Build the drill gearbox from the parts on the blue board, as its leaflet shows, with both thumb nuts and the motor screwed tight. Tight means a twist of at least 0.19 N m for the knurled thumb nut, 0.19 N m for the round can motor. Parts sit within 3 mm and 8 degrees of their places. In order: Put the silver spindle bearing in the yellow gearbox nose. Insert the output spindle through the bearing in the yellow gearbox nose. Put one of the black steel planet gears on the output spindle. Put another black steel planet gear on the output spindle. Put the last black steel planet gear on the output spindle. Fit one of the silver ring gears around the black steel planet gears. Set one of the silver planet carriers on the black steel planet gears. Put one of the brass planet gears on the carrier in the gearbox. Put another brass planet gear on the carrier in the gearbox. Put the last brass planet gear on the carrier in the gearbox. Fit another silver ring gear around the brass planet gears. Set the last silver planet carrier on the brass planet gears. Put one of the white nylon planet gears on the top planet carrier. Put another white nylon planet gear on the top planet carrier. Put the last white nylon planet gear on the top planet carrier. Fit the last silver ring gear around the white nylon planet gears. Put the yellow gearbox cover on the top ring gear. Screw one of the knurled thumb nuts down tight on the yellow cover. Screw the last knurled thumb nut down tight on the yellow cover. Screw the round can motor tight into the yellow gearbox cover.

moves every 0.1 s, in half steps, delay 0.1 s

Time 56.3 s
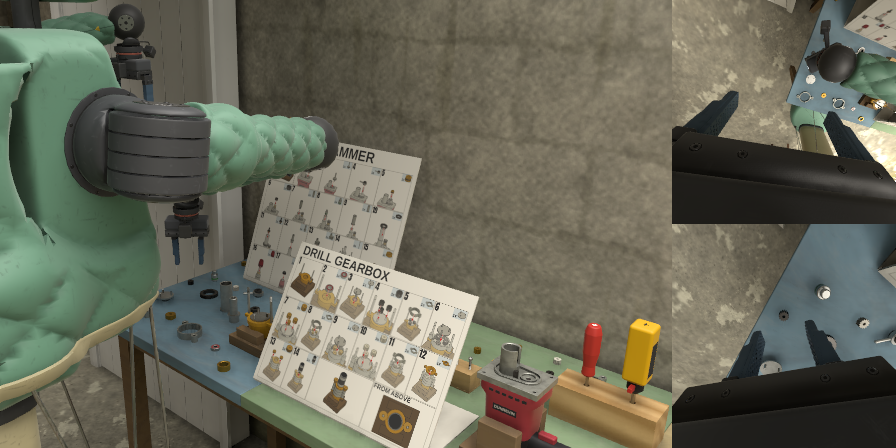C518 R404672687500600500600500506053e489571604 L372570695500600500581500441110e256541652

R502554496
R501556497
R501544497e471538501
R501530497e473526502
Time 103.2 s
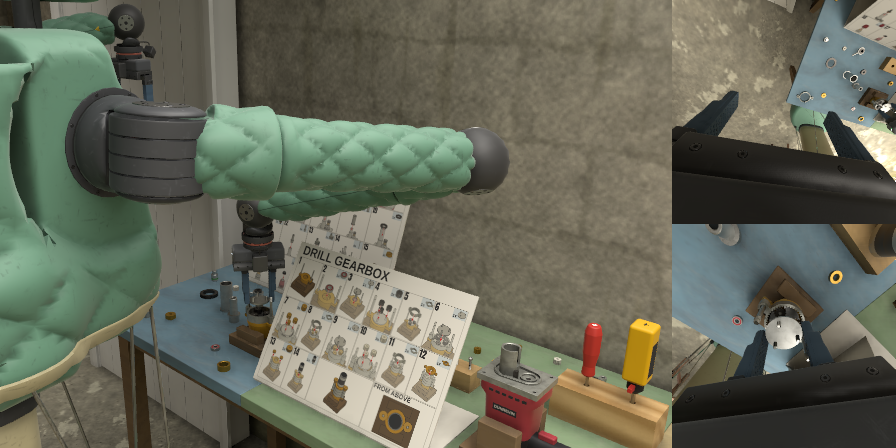C518 R460661604500600500598500521044e562564541 L372570695500600500581500441110e256541652

R501518497
R501520497
R501512497
R500512496
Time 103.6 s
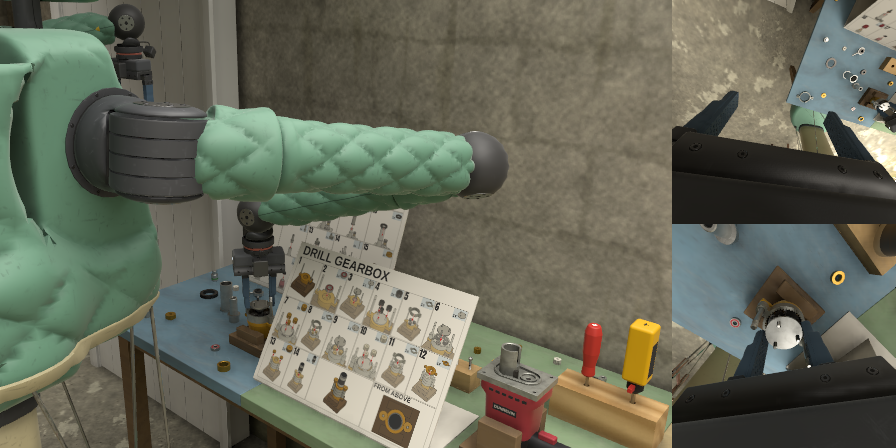C518 R460664604500600500598500521044e561566541 L372570695500600500581500441110e256541652

R500512496
R501508497
hold
hold
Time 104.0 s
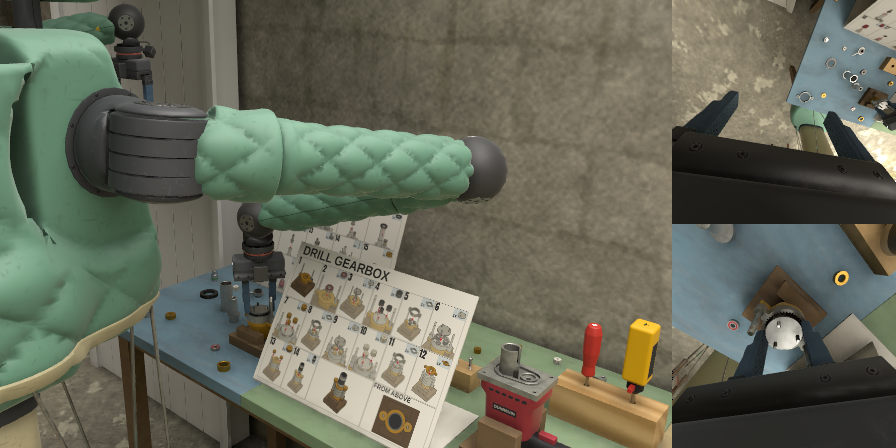C518 R460667604500600500598500521044e561568541 L372570695500600500581500441110e256541652

hold
R501498497500502500510
R501498497500502500509
hold
hold
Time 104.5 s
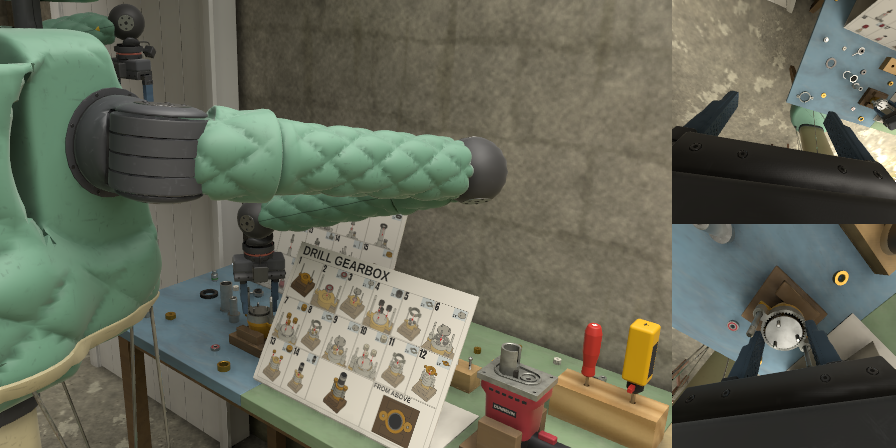C518 R460667604500600500598500520054e561568541 L372570695500600500581500441110e256541652

R501482497
R503456498
R519432500e509452492
R543422502e520442472
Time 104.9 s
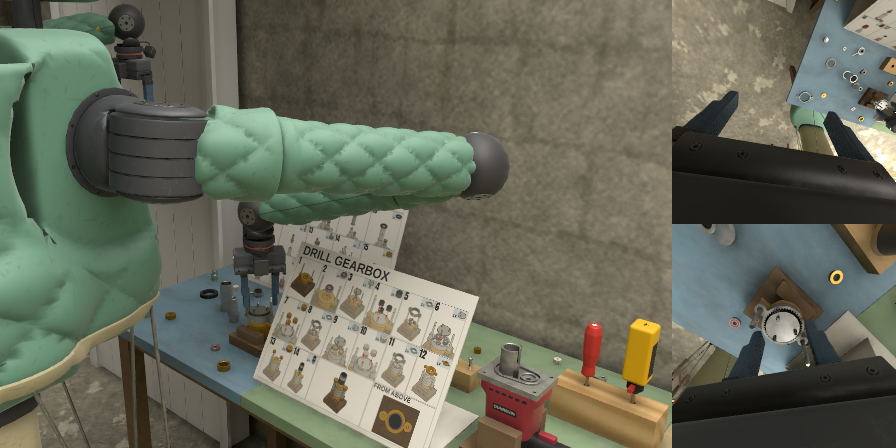C518 R461661604500600500598500520053e562566540 L372570695500600500581500441110e256541652

R573420505
R591432504
R605442507
R609452507
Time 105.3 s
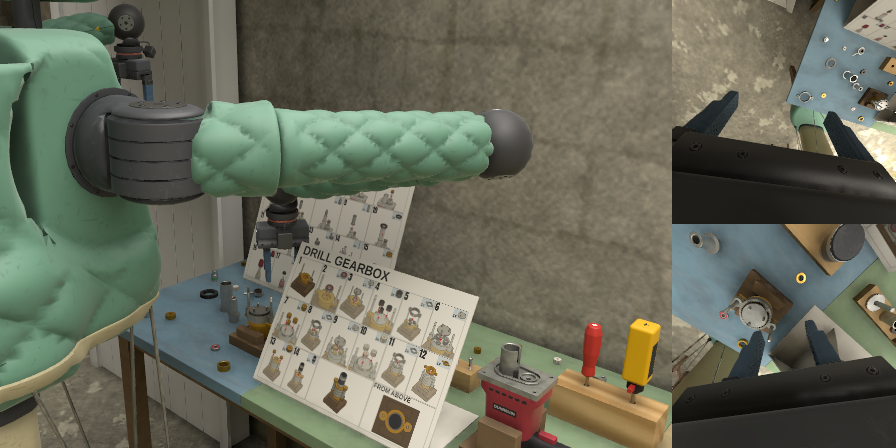C518 R476646605500600500598500520053e568554529 L372570695500600500581500441110e256541652

R611462506e524468434
R611468506
R611474503
R614482499
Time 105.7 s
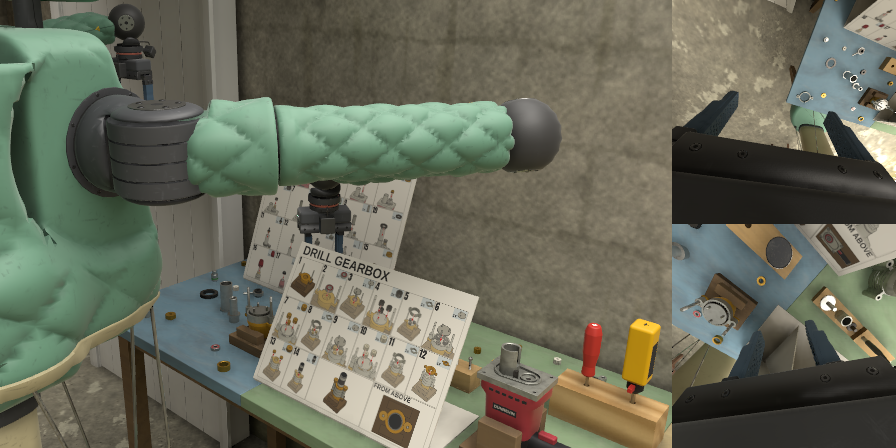C518 R499639607499600500598501520053e573547513 L372570695500600500581500441110e256541652

R616492495e511492444
R614504492
R614516488
R608532482499498498500
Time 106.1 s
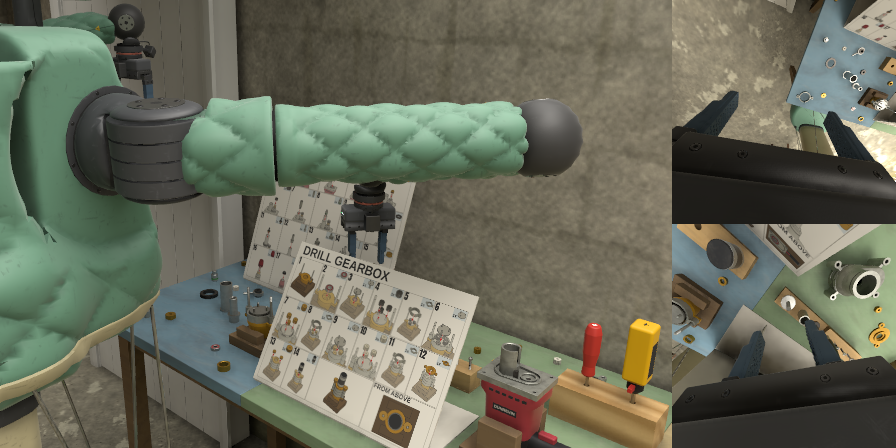C518 R523639606499600500598501520053e576546499 L372570695500600500581500441110e255541652

R604540479501496497500e504516465
R603548478502492499500e503516470
R599550478500488500500
R602552479500486500500
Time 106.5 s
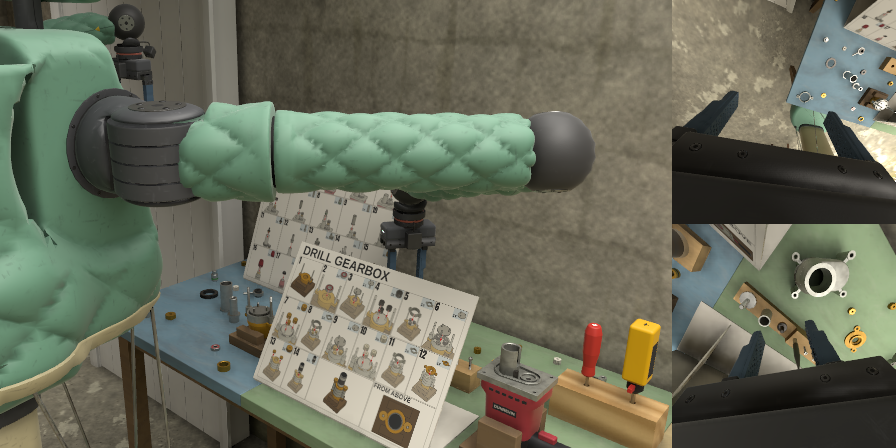C518 R544648603500600500597500525053e577548489 L372570695500600500581500441110e256542652

R598550481502486499500
R598552481502486499500e500518496
R597552483502486499500
R598554485499488498500
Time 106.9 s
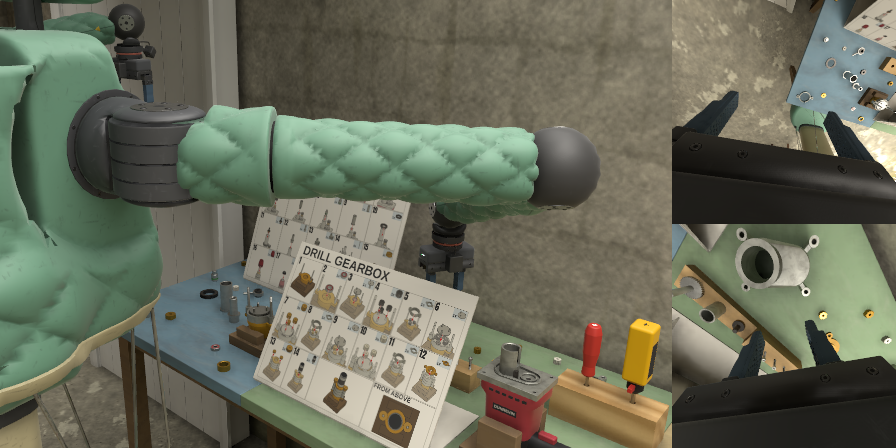C518 R565659599499600500594501535053e577553483 L372570695500600500581500441110e256542652

R587554485499492498500
R568552489
R545538494502498499500
R519518496
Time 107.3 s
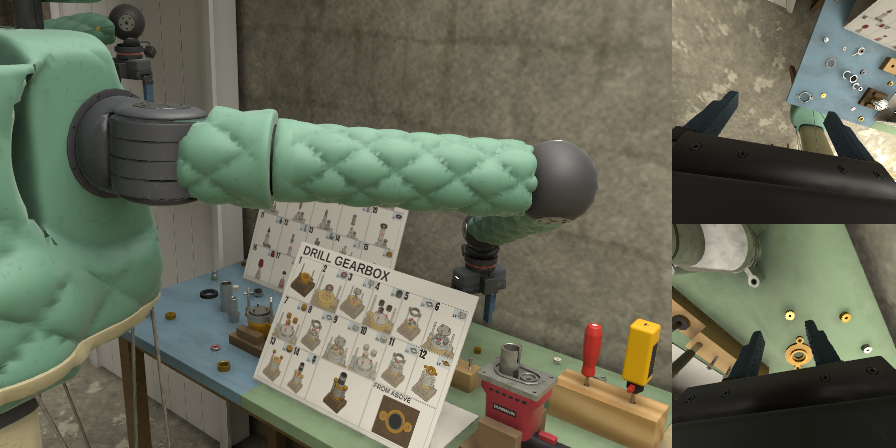C518 R582671597500600499592501539053e577558483 L372570695500600500581500441110e256542652

hold
hold
R499496498
R499508498500500500478
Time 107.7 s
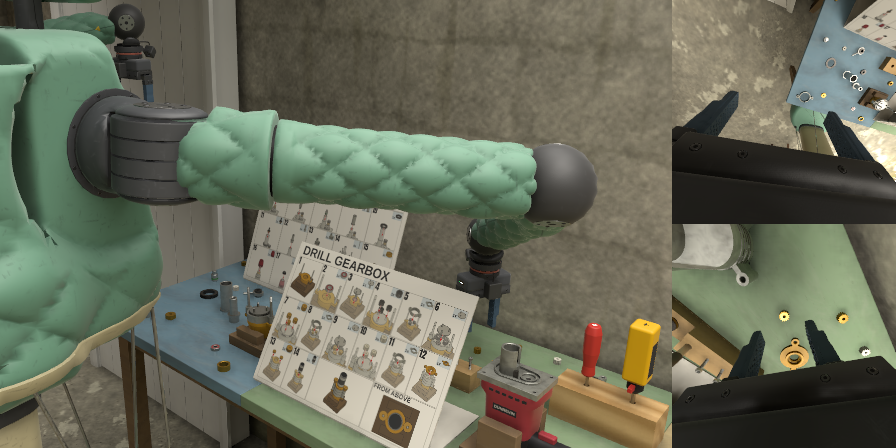C518 R583672597500600500592500540053e577559483 L372570695500600500581500441110e255542652

R499530498e498512527
R499548498
R501558497
R501552497
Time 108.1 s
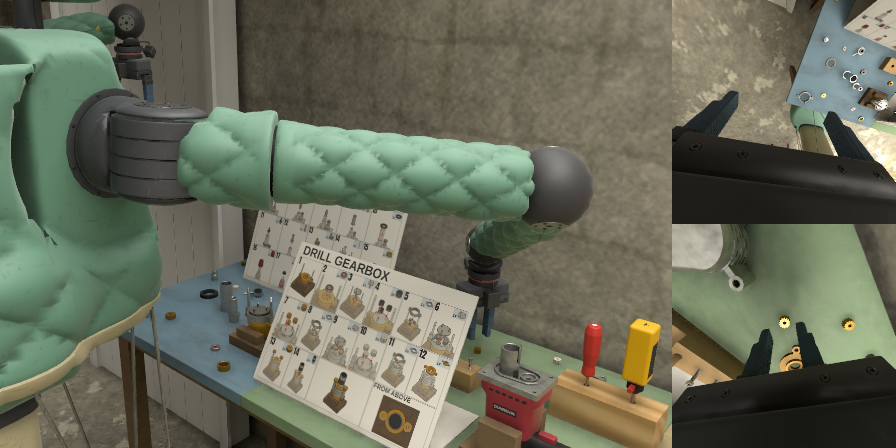C518 R583679597500600500592500540031e577561486 L372570695500600500581500441110e255541652

R499536498
R499520498
hold
R500500496
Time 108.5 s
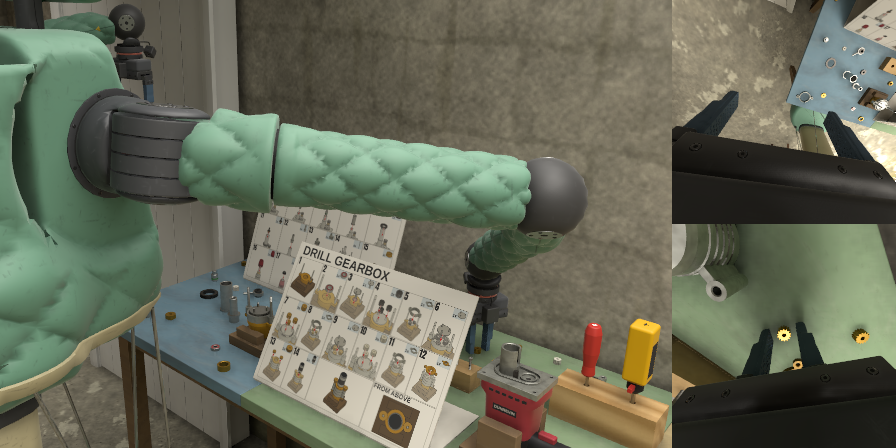C518 R583686597500600500592500540031e576565488 L372570695500600500581500441110e255541652

hold
hold
hold
R499498498500500500469
hold
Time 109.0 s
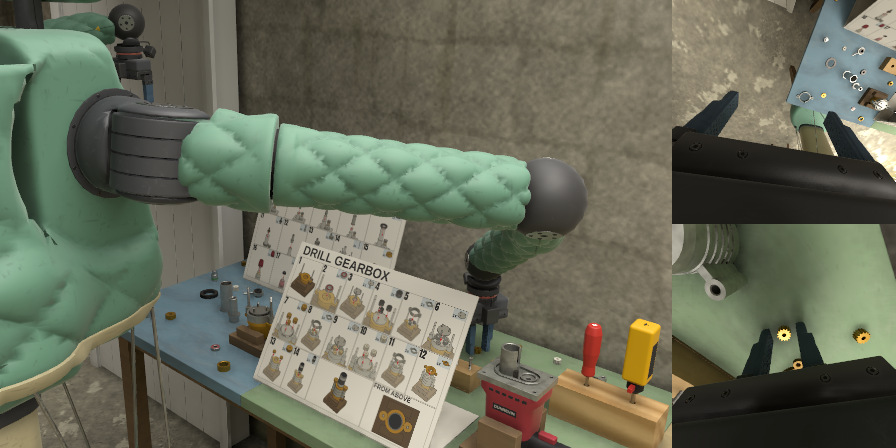C518 R583687597500600500592500540031e576565488 L372570695500600500581500441110e255541652

hold
hold
R499494498
R493472497
R481448495e502478496
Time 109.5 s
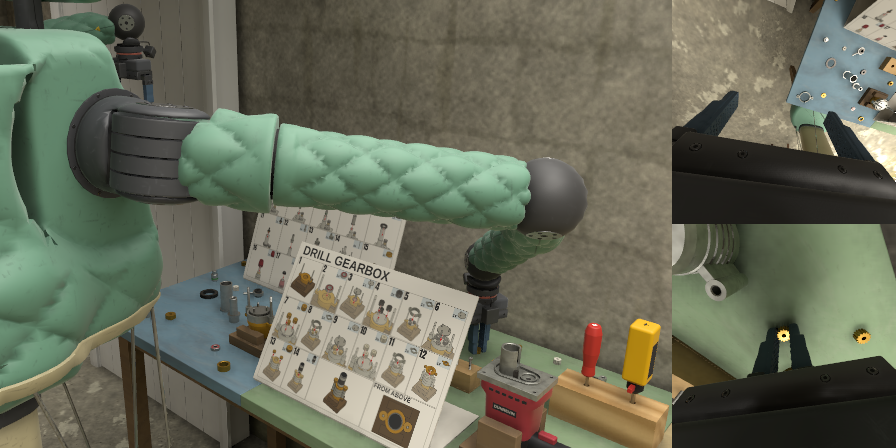C518 R583686597500600500592500540015e576565488 L372570695500600500581500441110e255541652

R454432493e504468491
R428430492
R410434494
R403438498
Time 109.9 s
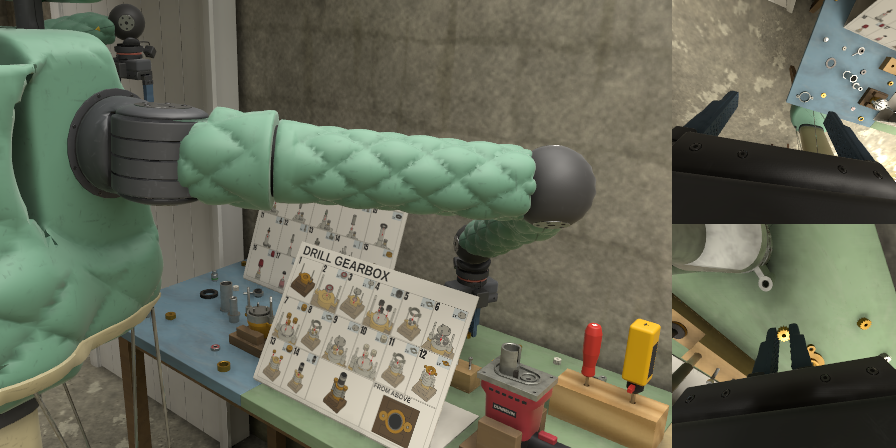C518 R574675596500600500592500540015e577559484 L372570695500600500581500441110e255542652

R401444506e500484516
R404448511e500480528
R400448520
R402452524
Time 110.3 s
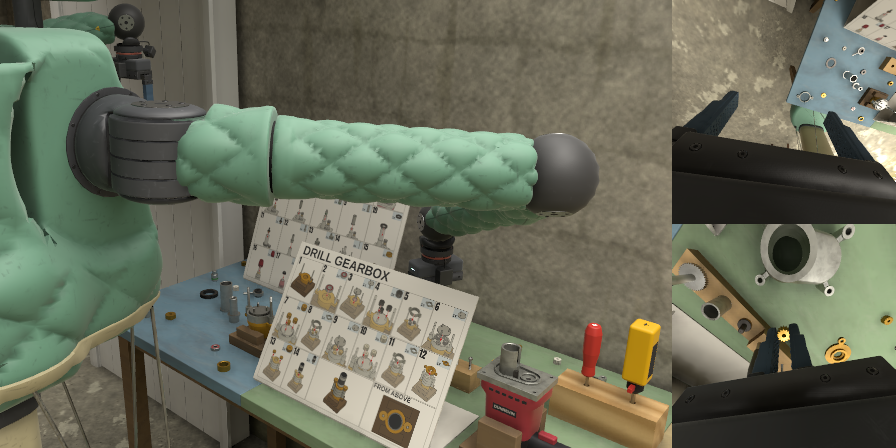C518 R554663597500600500592500540015e577554484 L372570695500600500581500441110e255541652

R402452531
R402452538e494488571
R403456540e492486577
R403460540e488490582 Le510500508
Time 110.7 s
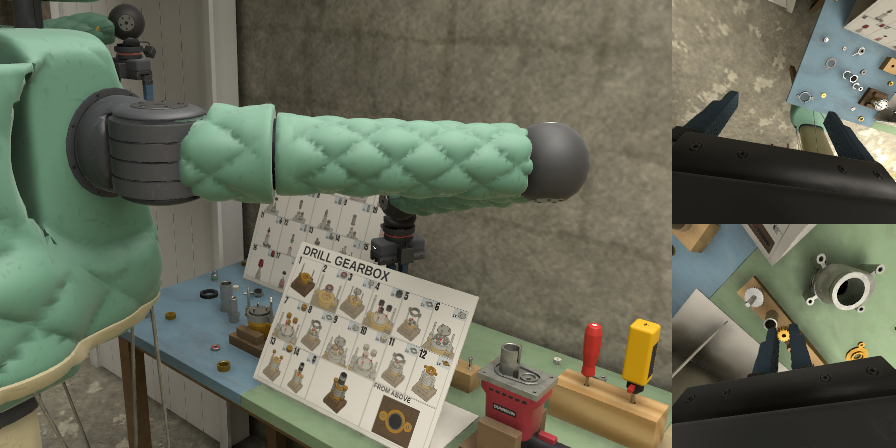C518 R534654603500600500592500540015e577552493 L372570695500600500581500441110e255541652

R403466537e485498584
R402466538e483496585
R395476528e480498587
R393480520
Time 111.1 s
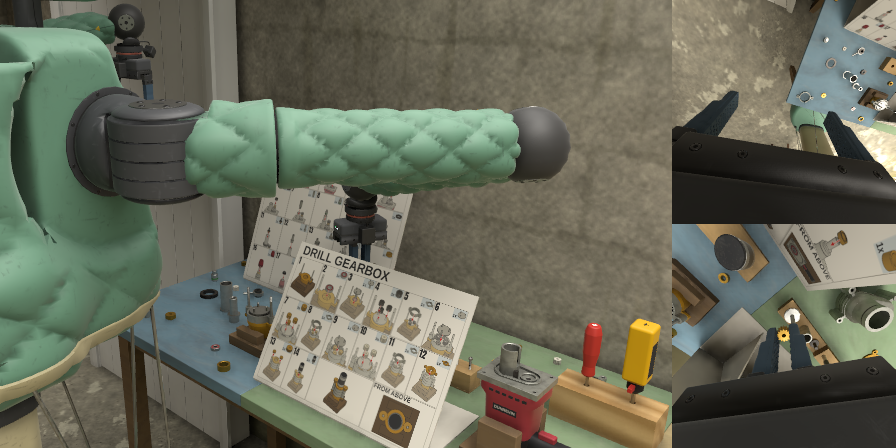C518 R513646612500600500592500540015e574550509 L372570695500600500581500441110e256541652

R390486508
R388498493
R391506477e476518566
R398516466e478520557
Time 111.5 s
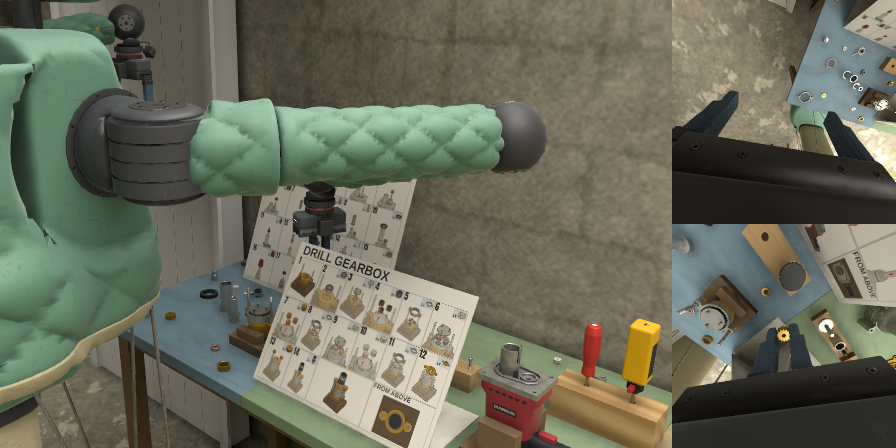C518 R490644614500600500592500540015e570550524 L372570695500600500581500441110e256541652

R402528454e476530554
R412536450e478534548
R432546457
R457544472
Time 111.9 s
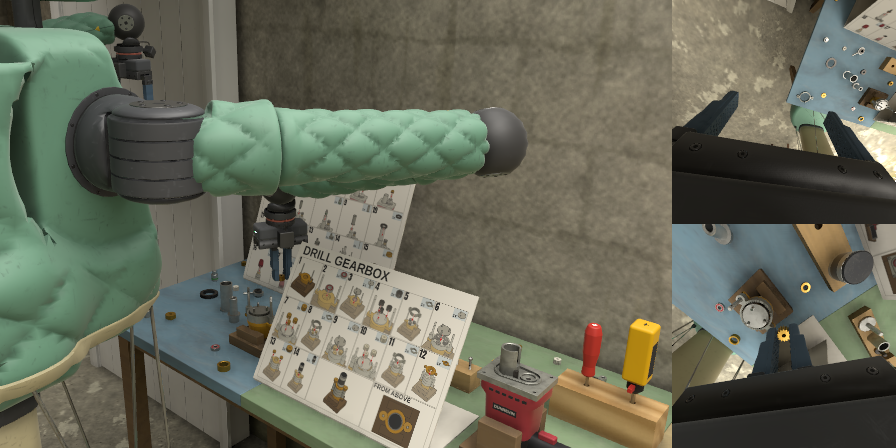C518 R470650606500600500592500540015e566555534 L372570695500600500581500441110e256541652

R480530482
R492510491
hold
R501498497
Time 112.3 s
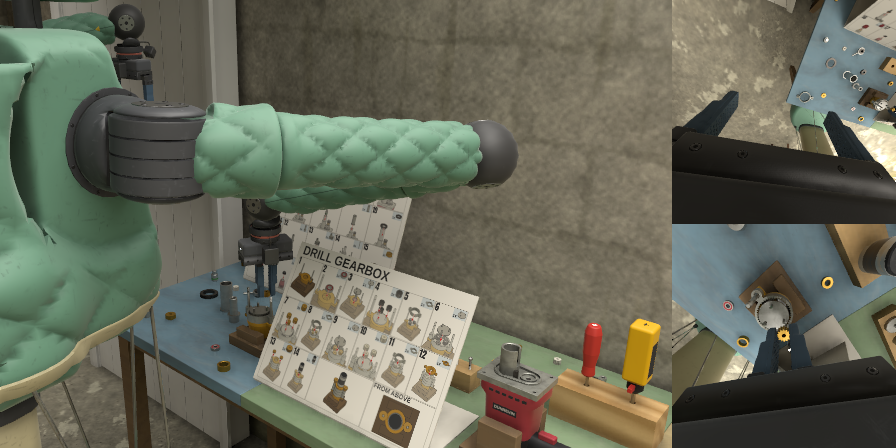C518 R464656603500600500592500540015e564560537 L372570695500600500581500441110e256541652

hold
hold
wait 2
R502498496
hold
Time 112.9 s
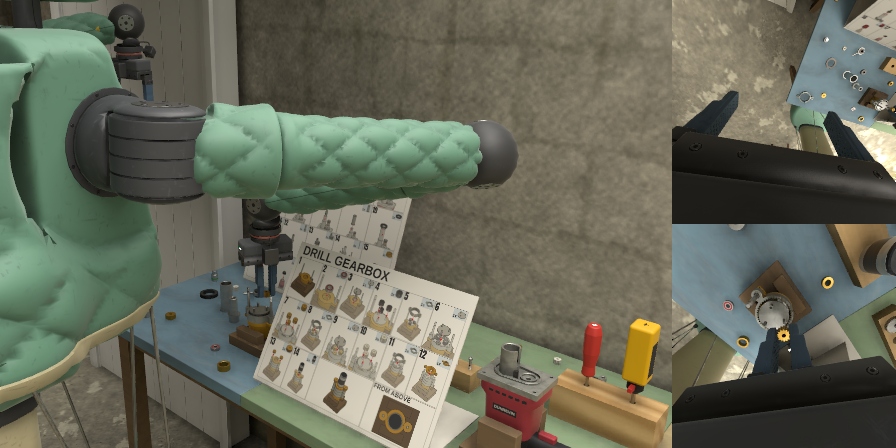C518 R464656603500600500592500540015e564560537 L372570695500600500581500441110e256541652

R501498497
hold
R499508498
R501526497
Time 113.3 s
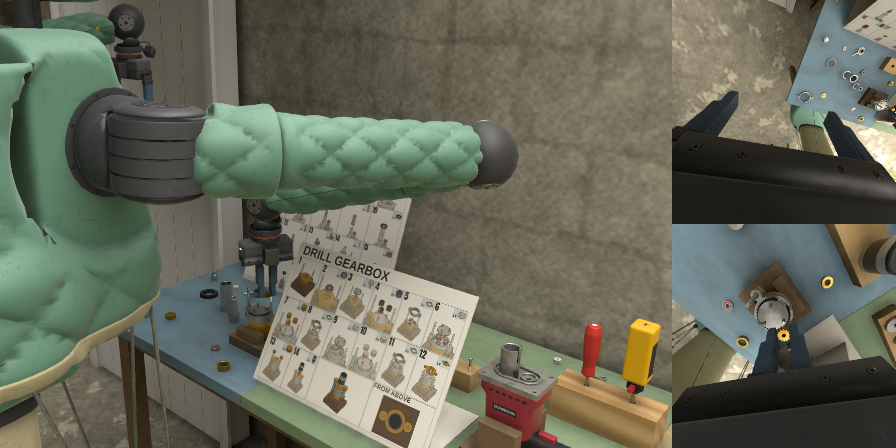C518 R465657603500600500592500540015e564560537 L372570695500600500581500441110e256541652

R501534497
R501526497
R501516497
R501516497
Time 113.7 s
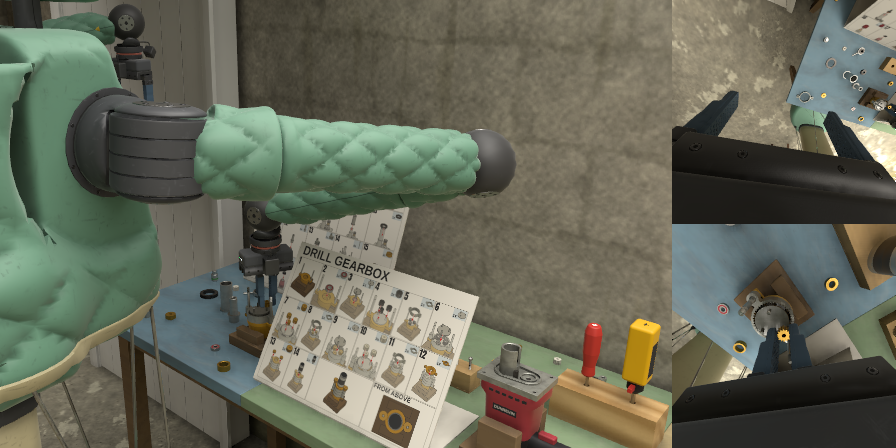C518 R465663603500600500592500540015e563564537 L372570695500600500581500441110e256541652

R501512497
R501506497
hold
hold
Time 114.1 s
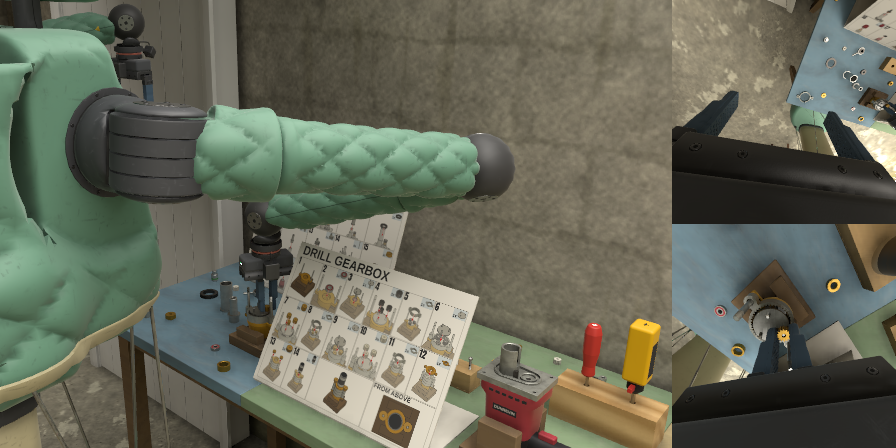C518 R465665603500600500592500540015e563566537 L372570695500600500581500441110e256541652

hold
R501498497500500500510 L501496497500500500460
L501496497500500500460
L500496496500500500460
L500496496500500500460
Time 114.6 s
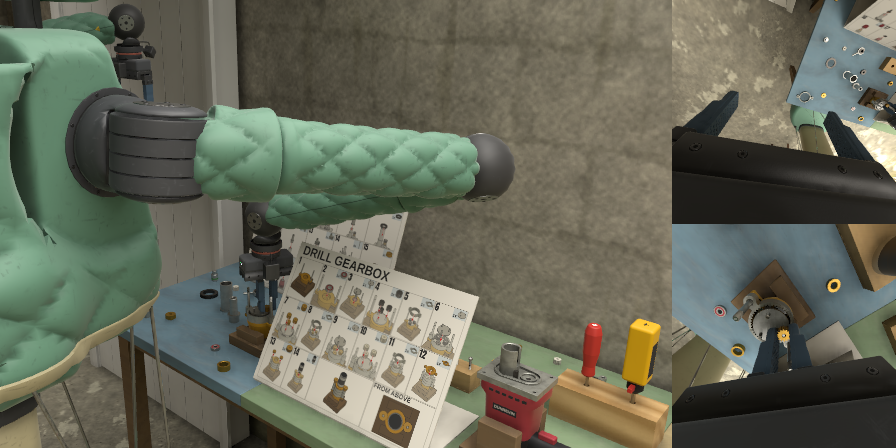C518 R465665603500600500592500540020e563566537 L372570695500600500581500441102e256541652

L501496497500500500460
L502496496500500500461
hold
hold
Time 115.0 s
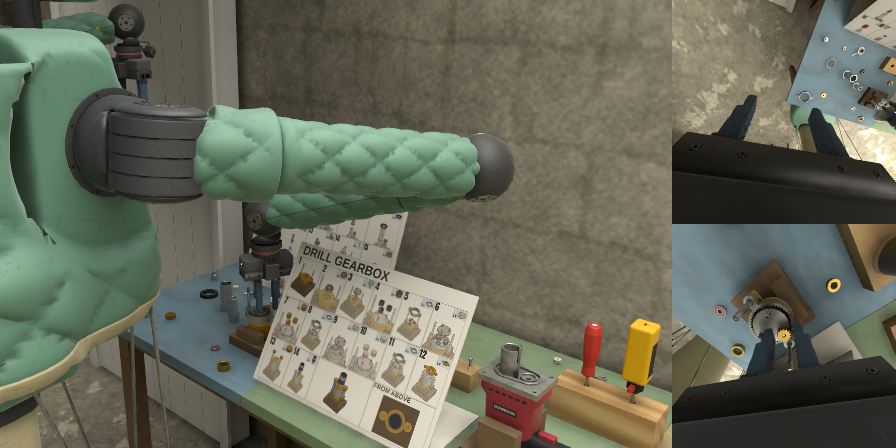C518 R465665603500600500592500540025e563566537 L372570695500600499581500441056e256541652

hold
hold
R501484497502502499500 L508510502
R501462497502504499500e502476503 L525534511
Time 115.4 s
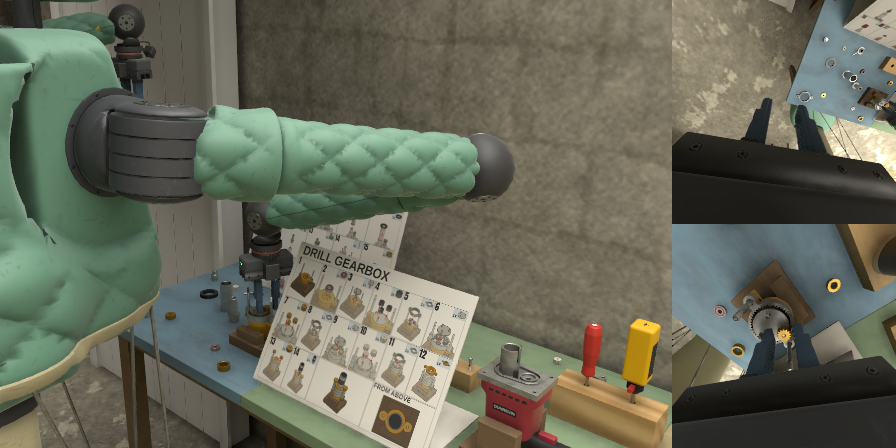C518 R465665603500600500592500540025e563566537 L372570695500600499581500441031e256541652

R508434498500508500500e507460496 L540560520501496502500
R518408499500516500500e513448483 L549578527503490501500
R536398497500520500500e519446465 L554588528502486499500
R559404497500522500500e527446444 L554588528502484499500
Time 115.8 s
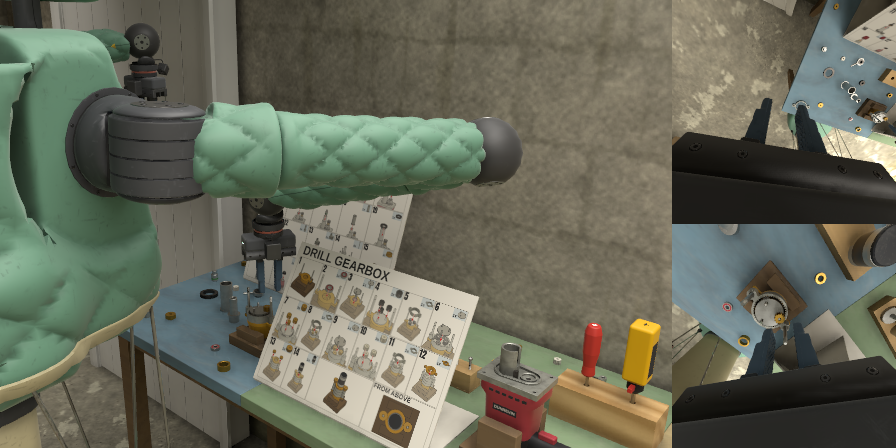C518 R467651603500600500595500532025e565559535 L380584700500600500583500445031e261543656

R581424495500524500500e529458429 L552590529500484500500
R601450493500524500500e530468419 L551590530502484499500
R611478494498522501500 L551592530502484499500
R617494497500522500500 L550590533502486499500
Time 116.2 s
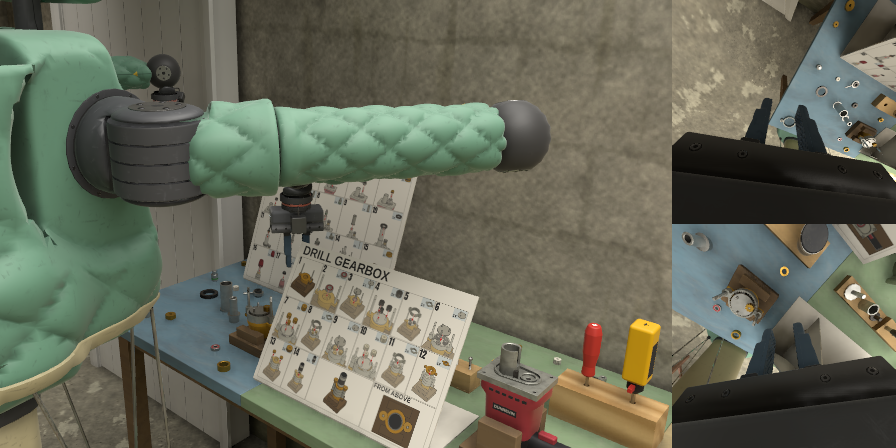C518 R485637602500600500599500516025e571549520 L391604707500600500589500455031e271547663

R616512496500522500500 L548592534500486500500
R614522495500524500500e513508436 L545592536502484499500e563530532
R611528494500522500500e510508450 L542590538502484499500e564532529
R609530495502522499500 L539590542502484499500e566534528
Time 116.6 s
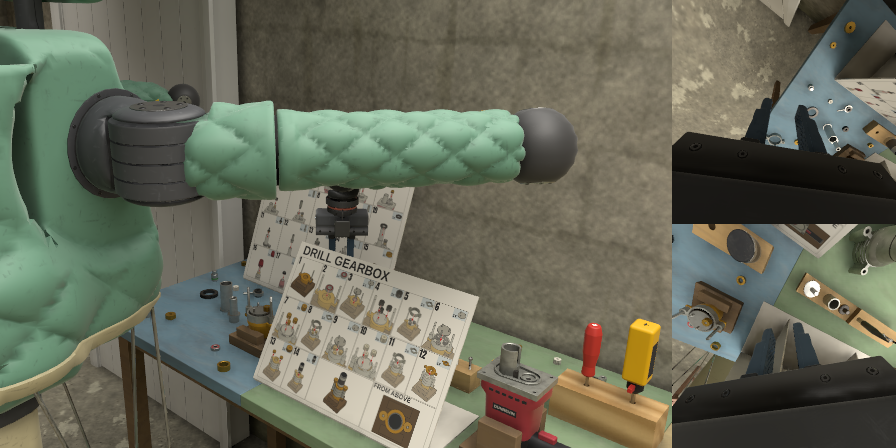C518 R508640602499600500600501500025e575549502 L401623715500600500593500464031e281553669

R611536494502524499500 L543592540502484499500e573542528
R612538496499524498500 L545592536502486499500e574542526
R609538495500522500500 L550590526502486499500e584544527
R609538495502522499500 L560588515502484499500e587544525
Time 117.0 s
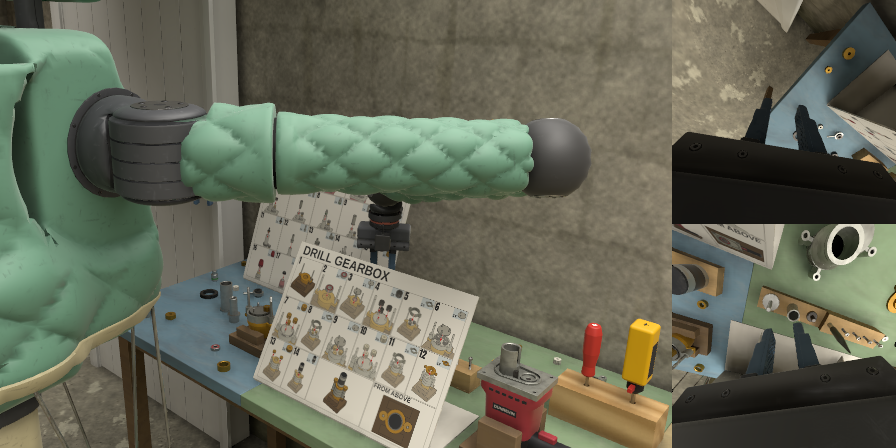C518 R531648602500600500599500484025e577551491 L409643723500600500597500475031e293560674

R610538492502524499500 L568586504502484499500
R610536497501524497500 L571584497502486499500
R607536496499522498500 L569582494502490499500
R607538496500522500500e499520505 L569584491
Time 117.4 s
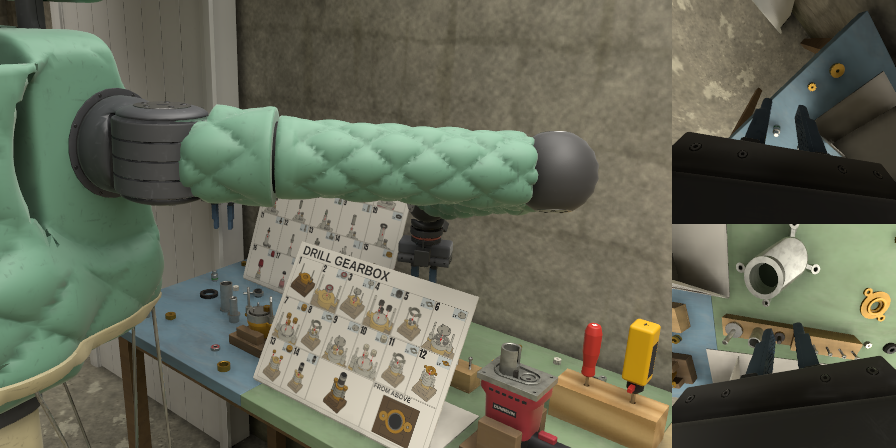C518 R554657601500600500595500467025e577554485 L423661724500600500599500485031e308568677

R607536496502522499500e498516513 L560576492
R607536496502522499500e498518513 L547568493
R606536494501522497500e497524523 L527546495
R605536496499522498500e497524530 L510520497
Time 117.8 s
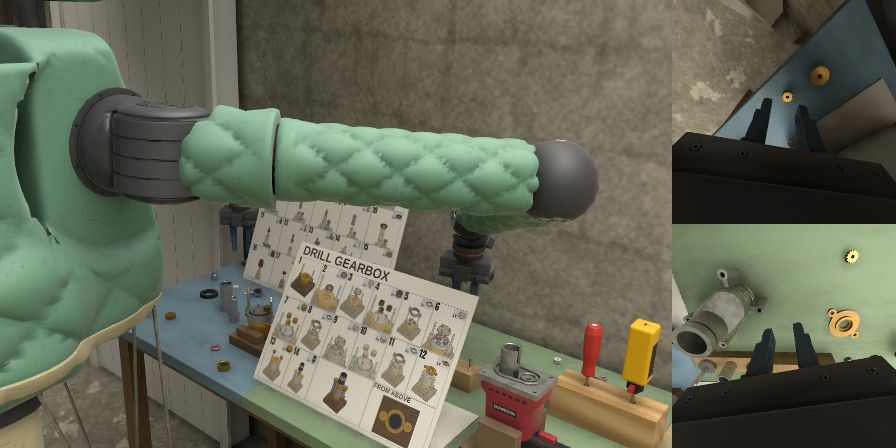C518 R577665600499600500588501453025e577557484 L435677723500600500599500486031e323577679

R606534497500524500500 L502500499
R606536497502524499500
R594536497501520497500 L497496499500500500500
R572540499501518497500 L499496498
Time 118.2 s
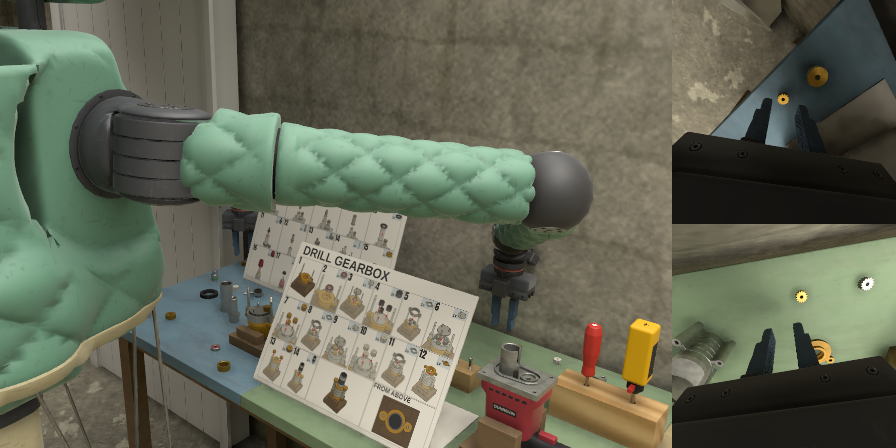C518 R599673600499600500579501439025e577562486 L436679722500600500599500486031e324579679

R542534500501512497500
R516516500
Re497506525
R496492500500500500500
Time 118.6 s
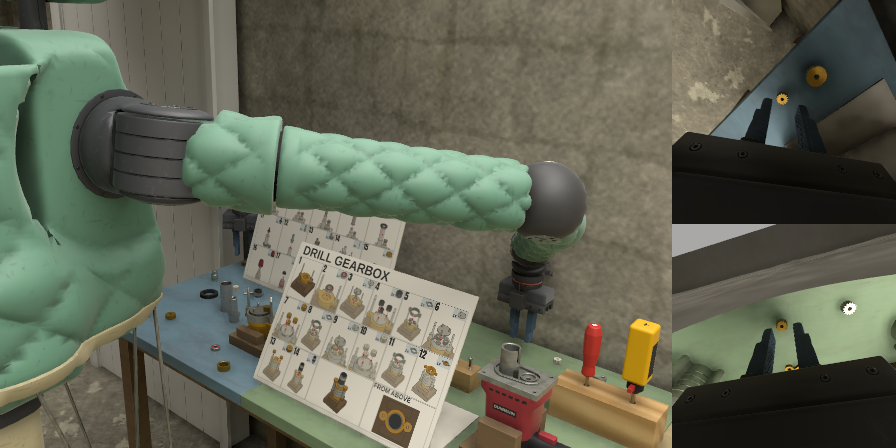C518 R607680600500600500575500434025e576566490 L436679722500600500599500486031e325579679

R497494499
hold
hold
L498498501
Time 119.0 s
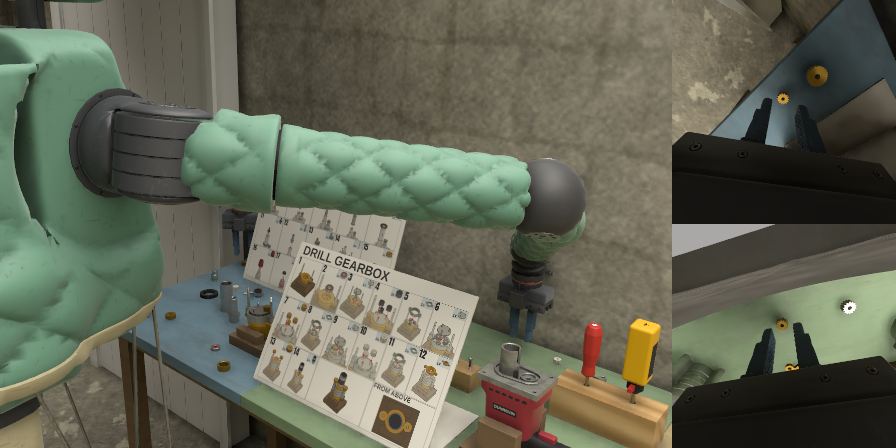C518 R607679600500600500575500433025e576565490 L436679722500600500599500486031e325579679

R494494501 L497498502
L494498501
hold
hold
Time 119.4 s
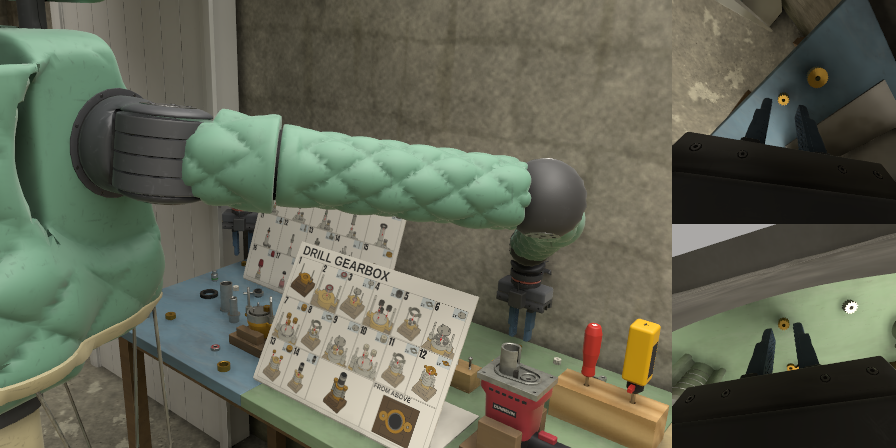C518 R607679600500600500575500434025e576565490 L436679723500600500599500486031e324579678

hold
R497496499 L499516498
L499534498
L497538499
L496526500
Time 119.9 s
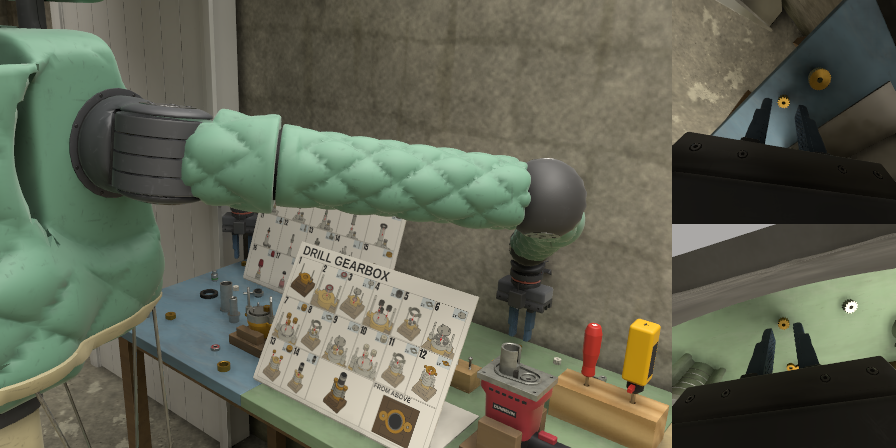C518 R607679600500600500575500433025e576565490 L436683723500600500599500486031e325581678

L496514498
hold
hold
hold
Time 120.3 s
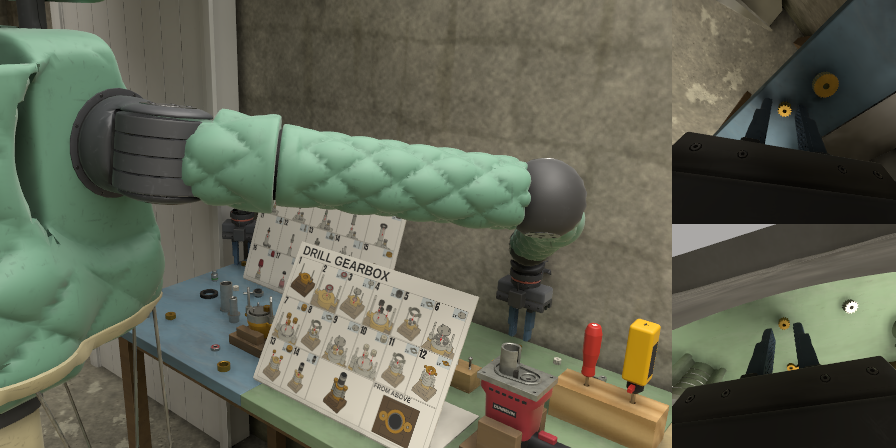C518 R607679600500600500575500434025e576565490 L435686723500600500599500486031e326582678

L500498500500500500469
hold
hold
hold
L495492499
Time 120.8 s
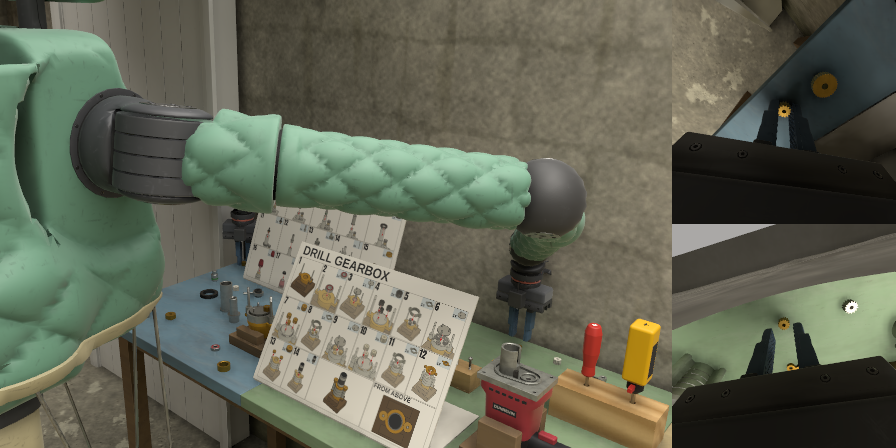C518 R607679600500600500575500434025e576565490 L436687723500600500599500486015e326583678

L489472497
L481448495500496500500
L461426481500484500500
L443420464500472500500
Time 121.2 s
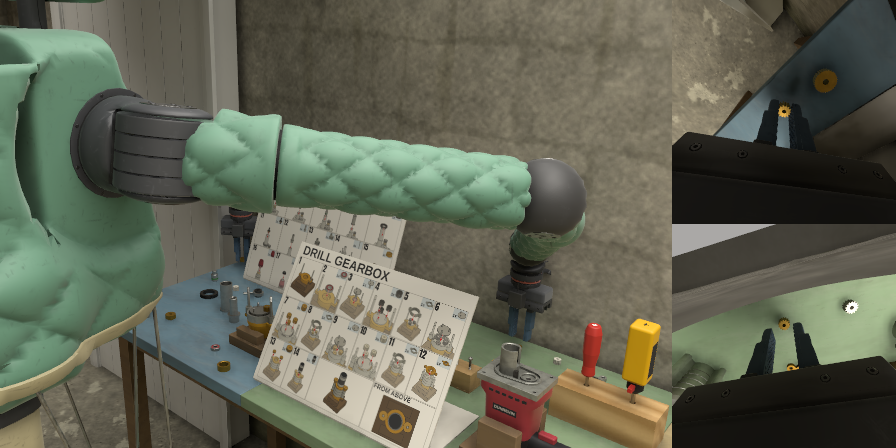C518 R607679600500600500575500434025e576565490 L434682722500600500599500487014e323580678

L450422439500466500500e441466496
L471432420497464499500e460474496
L498444403498464501500
L518456398498464501500
